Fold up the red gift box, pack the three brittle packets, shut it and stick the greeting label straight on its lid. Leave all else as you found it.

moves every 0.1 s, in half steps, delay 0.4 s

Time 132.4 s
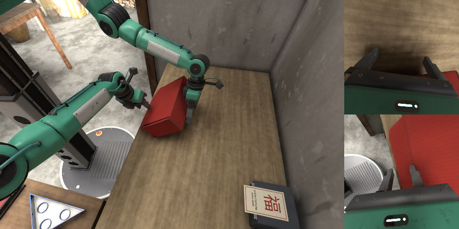C551 R466641376535589528591474469039e414572276 L516647366491596472471471409110e441570424

R511534496494502489500
R513530496496502497500
hold
hold
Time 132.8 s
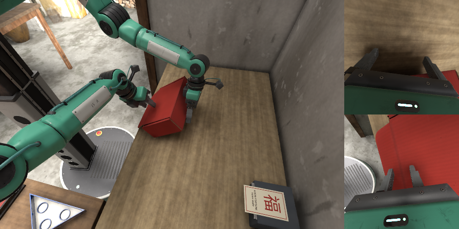C551 R473640374546585525587461470039e413572277 L516647366491596472471471409110e442570424

hold
hold
R506516499499500504500 L504488501498502498500
R504506501500500502500 L514476498498498498500
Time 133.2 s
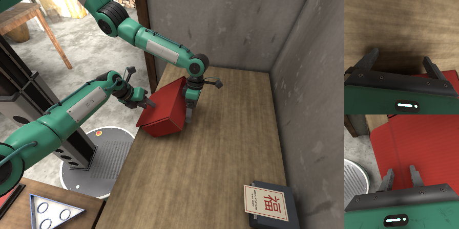C551 R472640374551583523585456470039e412573278 L516647366491596472471471409110e442569424

R504504503502500502500 L514468498
L506466501501498496500
L499462504501498494500
R493506505 L501460506501496494460
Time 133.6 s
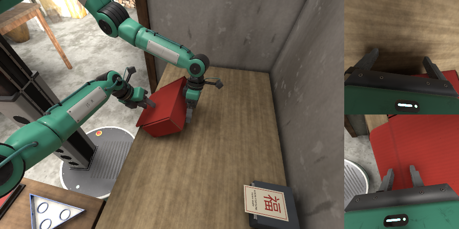C551 R473640374552582522584455471040e412574278 L517646366492596472471471409110e442569424

R497506504 L501458508503496494460
R502504502 L503456508503496494460
R508504501 L503456508505498497473
R512504500 L501456508506500499500
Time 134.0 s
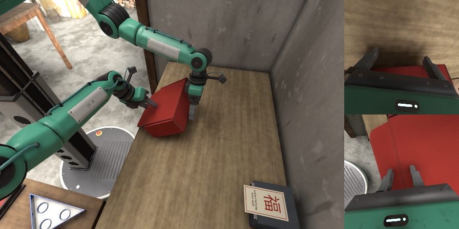C551 R474640374553582523584454470041e412574278 L519639366495596472472472408110e440572426

R514504498501500506500 L501454510506500499500
R516506498503500510500 L498454512507500497500
R519506497505500521500 L498458516507500497500
R517506496507500533500e551470495 L495464521508498499500
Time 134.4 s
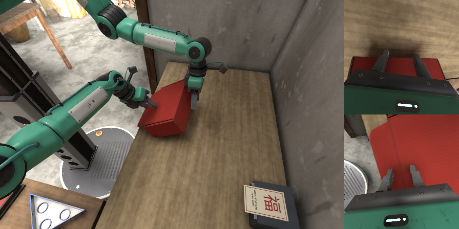C551 R475639373552582523584455470041e413573278 L519630368499597475474476407060e439573428

R519506497509500538500 L492482529510498501500
R517508496509500536500 L487502532514500502500
R512510498509500534500 L484514530512500502500
R508510497508500531500 L486516524508500501500
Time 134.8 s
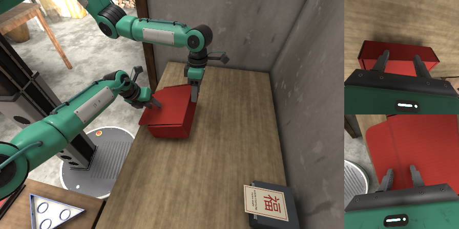C551 R480638372545586525588463469041e420569277 L519620370501598480474481405060e439573430

R504510499506500527500 L489516521506500503500
R504512499505500521500 L489512517506500503500
R506512499504500517500 L492512513506500501500
R506514499502500512500 L497510510
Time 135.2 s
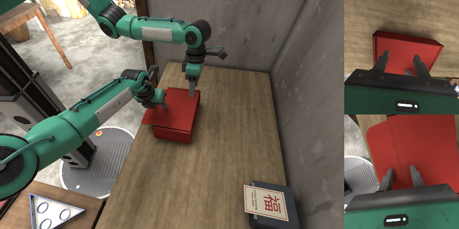C551 R485638371524592531594487467041e428563277 L517621376500599488474489404060e438575433

R504514499501500508500 L499506506
hold
L500500502
hold
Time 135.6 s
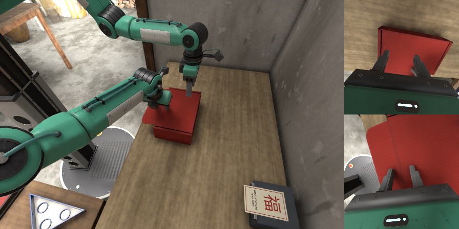C551 R486637371511593534595500468039e431562278 L515624379499600492474492404060e437575434

L500504500502500500500
R502510500 L506522501504500499500
R502506500 L512542500508500499500
L514550500508500497500
L512546500507500497500
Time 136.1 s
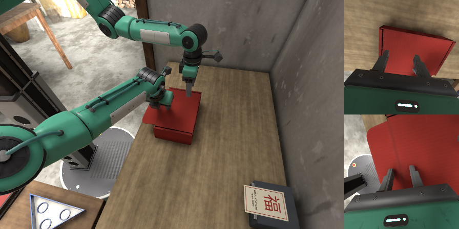C551 R486637371510593534595502468039e431561278 L515624380499600493475493404060e437575434

L504546501504500499500
R494506501 L498544502
R488506502 L490528503
R479506505 L481514507
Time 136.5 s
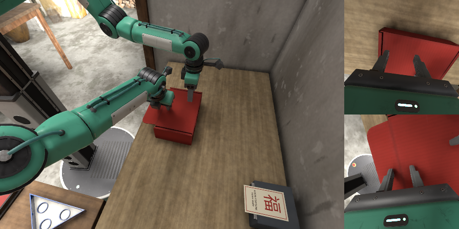C551 R487637371509593534595503467039e431561278 L517633380500600498474498403060e439574431

R464506509 L466514509
R454506513 L456514514
R454506513 L453514515
R460504512 L462514513
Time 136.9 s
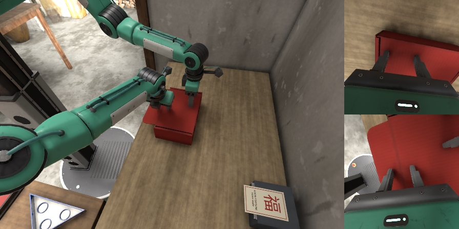C551 R486637371510593534595502467041e431562278 L517639380500600499474499403060e438574430

R475492508 L475514508
R487482506 L487514506
R497480504502500502500
hold
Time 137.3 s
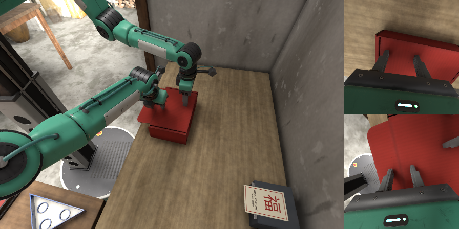C551 R479637372510593534594501467040e428563276 L510639381501600499474499403060e432579434

hold
hold
R460502510499496496500e491502495 L495514505
R424506519499492490500 L499516504
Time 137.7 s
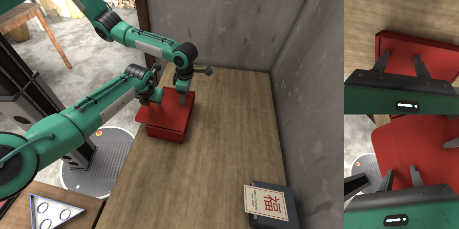C551 R477635373509593535594503467040e428563275 L509639381501600499474499403060e431579434

R408508521500492488500
R418512518499492490500
R452532511499496492500
R489554504497498490500
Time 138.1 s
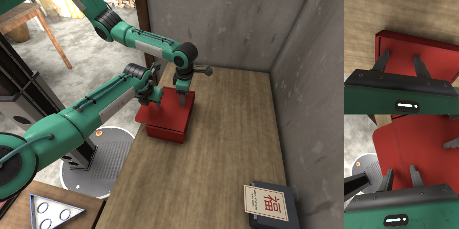C551 R472635374510593534595501469040e425564274 L509639381500600499474499403060e432579434

R512554500496500487500
R521540497496500485500
R525528494496500483500 L499516504
R529520492494500483500
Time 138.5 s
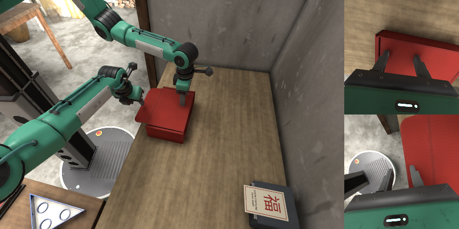C551 R458640377516592534596493473040e418569274 L509639381500600499474499403060e432578434

R533510493494500483500
R535502493496500485500
R529496496
R516496500500500498500
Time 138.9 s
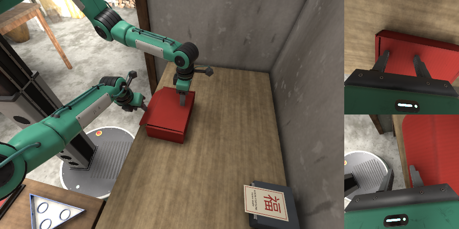C551 R462648376527591532595481474039e415571277 L509639381500600499474499403060e432578434

R491490507503500508500
R472486512505500519500 L487514504
R474492510506500517500 L487500504
R487498506 L492484499500502502540
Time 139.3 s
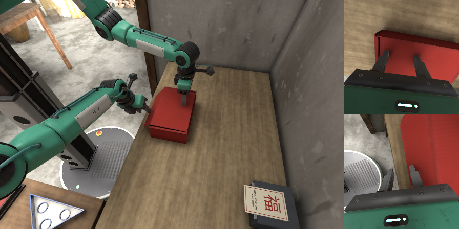C551 R465649375533590529593474474038e415572277 L511639381501600499475499403060e433578434

L519470479492502503540
L547464454481500505540
L557482442466500509529
L551508441458500512500
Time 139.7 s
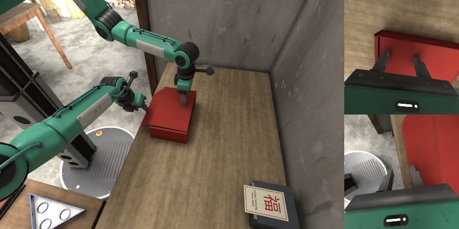C551 R462647376524592532595484473040e416571276 L510638382500600499475499403060e432579434

L528542462469500508500
L505566482484500502500
L484562500
L475540506
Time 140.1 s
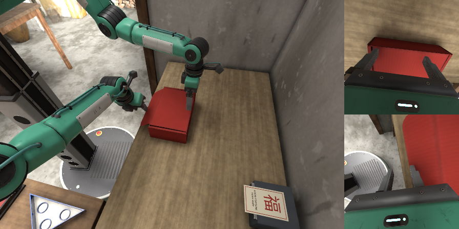C551 R461647377524591532595484473040e415571276 L519634372495598482475481405110e442570427

L479518507
hold
L493502503
hold
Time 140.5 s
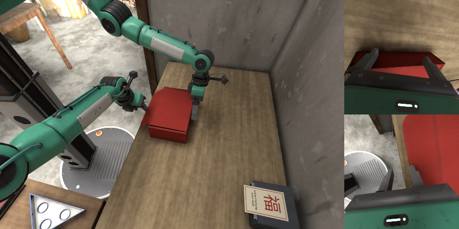C551 R461647377524592532595484473040e415571276 L520646368492595471475470408110e442570424

R502502498500498500500
R498514498501498506500
R492526497502496512500
R488536496502498514500e517496507
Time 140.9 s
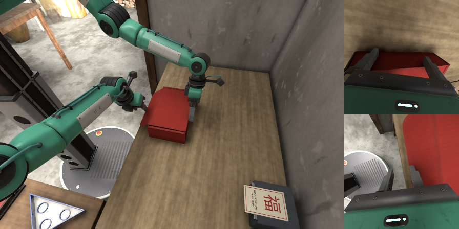C551 R461647377523592532595485473040e415571276 L519647368493595471475470408110e441570425

R497534495501500510500
R513516496500500498500
R525494494496500485500
R529478494495500481500
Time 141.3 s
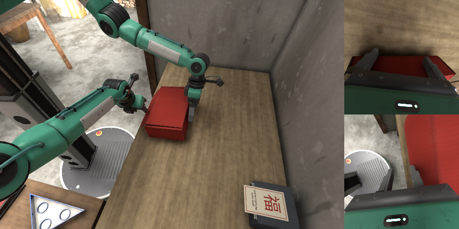C551 R460651376517592534597491476040e417570276 L518648369493595471475470408110e441571425

R531466494495500481500
R529456494495502481500
R525446494497502481500
R525440494496502483500
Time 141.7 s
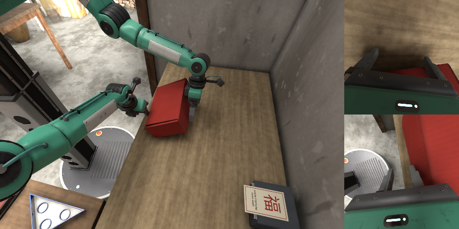C551 R463652375522592533596485476039e417570277 L519648368493595471476470408110e441571425

R529442492496500485500
R550462487495500481500
R569488482495502477500
R565512483494502475500
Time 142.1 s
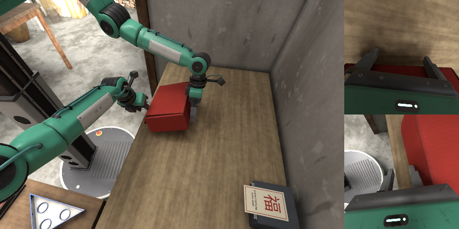C551 R466643375531590531594476476037e417569274 L520647368494595471478470407110e442570425

R551526483494504473500
R542516488495504477500
R540504490
hold
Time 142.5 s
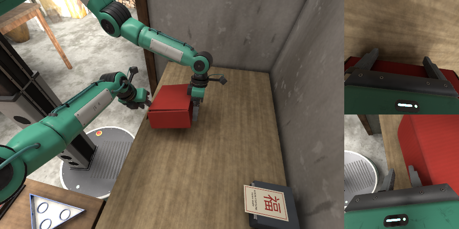C551 R471642374538588529592467478034e417569274 L522646368495595470480470407110e443569424

hold
hold
hold
R540490492
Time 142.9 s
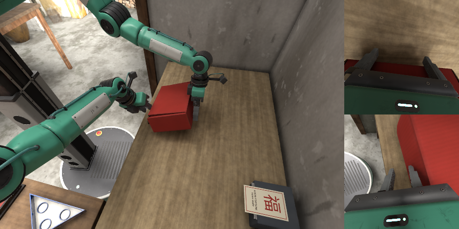C551 R471645373543586528590462478034e414571275 L522645368497596472480472406110e443569424

hold
hold
hold
hold
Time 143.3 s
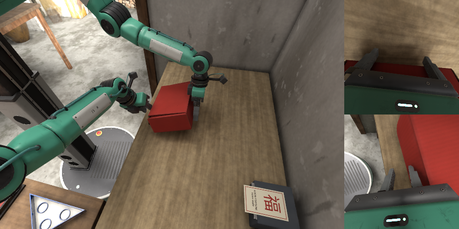C551 R471645373543586528590462478034e414571276 L522646368497596471480471406110e443569424

R533494493497502490500 L473510504501512504500
R529498494497502492500 L478506501503512505500
R523498495499502494500 L478512499506512503500
R517496494501502496500 L478522497508512501500
R513496494500500498500 L476530497510510499500
R513496492500500500500e514490498 L474532498512508500500
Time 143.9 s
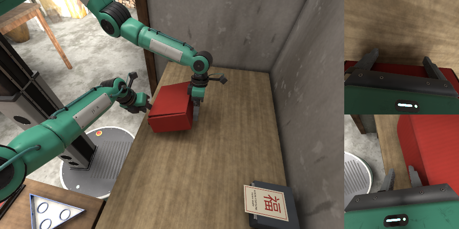C551 R471646373543586528590462478035e414571276 L522645368496596472480472406110e444569424

R511496494500502502500e516488498 L470534500514506498500
R511498494499502504500 L468534499516506498500
R513498494500502502500 L468528499516506498500
R515498494502500502500 L468520499516504498500
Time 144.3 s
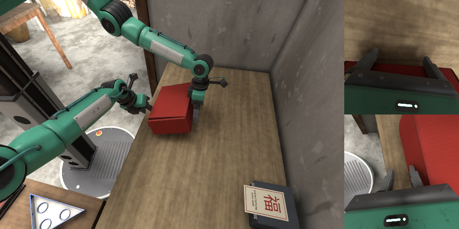C551 R470647373540587529591465478037e415571275 L522649367496597477478477405110e445566420

R515496494502500502500 L466516499514502498500
R517494496500502500500 L466514499512502498500
R518494499500500498500 L467514501510502497500
R518494501501500496500 L469514502508500497500
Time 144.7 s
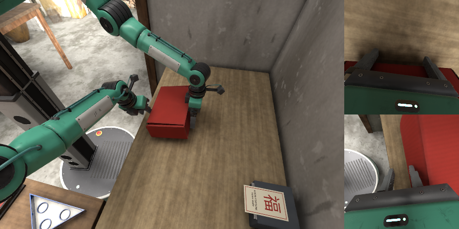C551 R468649372534589530593472477036e416570275 L519654366498599488477488404110e445564417

R518494501 L475516502508500497500
R518494501501500494500 L480514501
R516494502 L486512500508500497500
R512494502 L488510500
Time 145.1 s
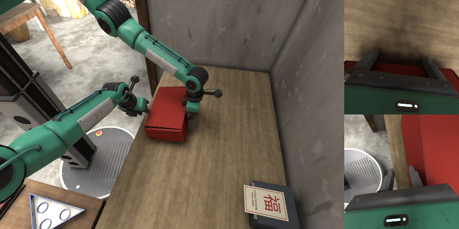C551 R466649372529591531595478476036e416569274 L517655365499600494476494403110e444565415

R508494503 L488508500
R503494505 L488506502
hold
hold
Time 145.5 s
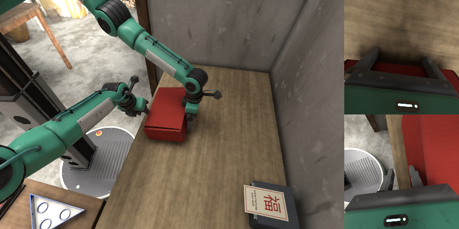C551 R465650372528591531595478476037e416569274 L517656365498600496476496403110e446562413

hold
R495490507500502500500
R480486513501502504500
R474484514503502507500 L500500500
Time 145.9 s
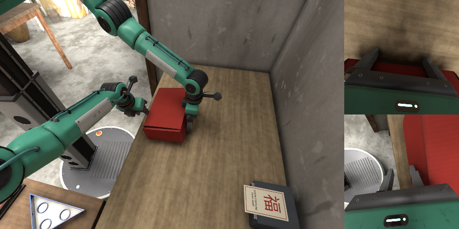C551 R464650372529591531594478476038e415570274 L517656365498600497475497403110e446562413

R478488511505500509500 L506492499
R487492506 L508462501498498498500
R495496503 L503432505496500497500
L498414516495504495460
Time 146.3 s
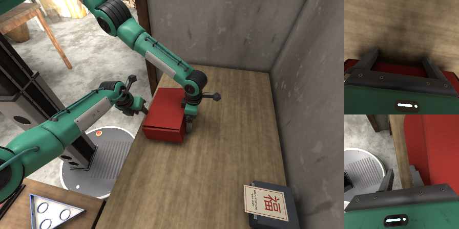C551 R461648373527591531595481475040e414570274 L516657365499600498475497403110e446562412

L492404525490514497500e472544565
L488414541486532496500e481536574
L486446555486556496500e486528581
L485474564486572496500
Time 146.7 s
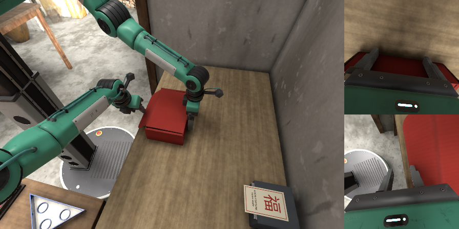C551 R459647374524591533595484475040e414570274 L518648365500600496475496403110e441569419

L482486570486580498500
L480488568484582496500
L477494559483580491500
L476500551482578485500
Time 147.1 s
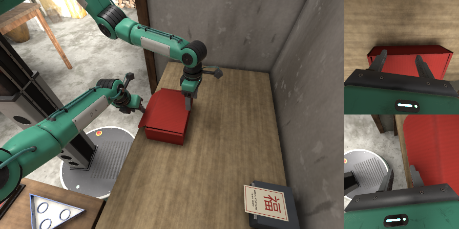C551 R459647374524591533595484475040e414570274 L515633374501599487448489416070e437576436

L476506543480576483500
L474510541478578483500
L472510538478576483500
L477508533482562485500
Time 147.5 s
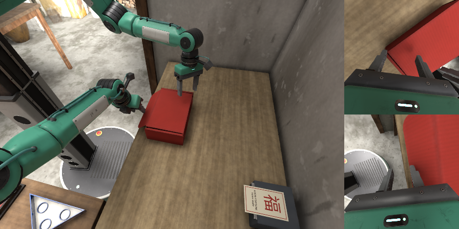C551 R459647374524591533595484475040e414570273 L511632387496597477409487461070e435577454

L487504518491532493500
hold
L498498498
L498498498500500500500
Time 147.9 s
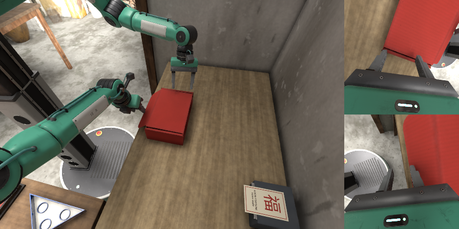C551 R459647374524591533595484475040e415570273 L506634396492593465401498517070e432577467

hold
hold
hold
hold
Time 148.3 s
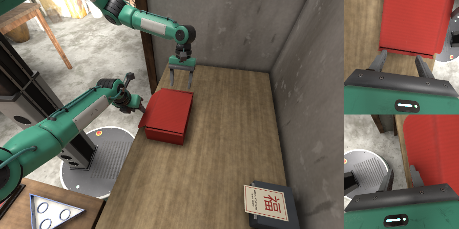C551 R459647375524591533595484475040e415570274 L505634397491593464403500525070e432577468

R498500498 L498498498
hold
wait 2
L505510497
L509522491500498500500
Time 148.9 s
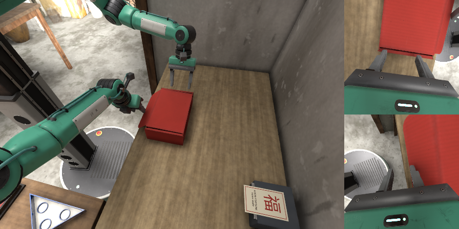C551 R459647374524591533595484475040e415570273 L505634397491593464403500525070e432577468

L507532493
L502536498
L500524500
hold
R504500501500500502500
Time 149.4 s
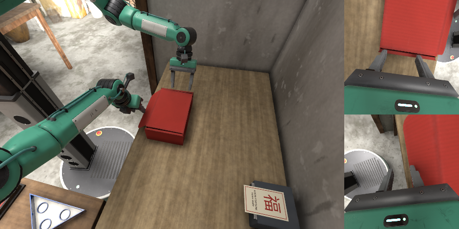C551 R459647374524591533595484475040e414570273 L507638396491593463403500524070e433577465

R504500501
hold
hold
R496514501501498504500
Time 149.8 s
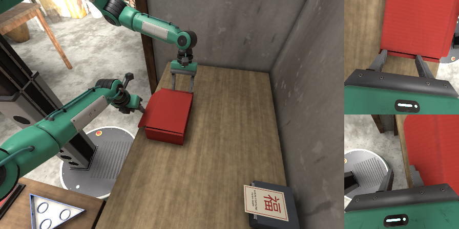C551 R458647374524591533595484475040e415570273 L507639395491592463403500524070e434576464

R492530501503498510500
R494538499
R498536498
R500522500
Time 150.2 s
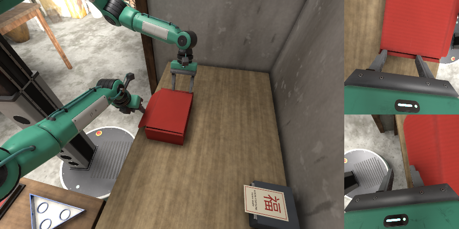C551 R459648374523592533596485475040e415570274 L507639395491592462403500524070e434576464

hold
hold
hold
hold
